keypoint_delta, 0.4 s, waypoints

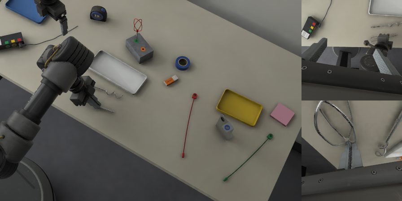R -87 1541 806, 55 82 -18, 31 0 95, 4. L -246 1259 985, 0 100 0, 74 0 -67, 110. Camera 2407, 7 88 48, 100 -8 0

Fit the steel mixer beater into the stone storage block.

R539414506485516537485509527 L500500500
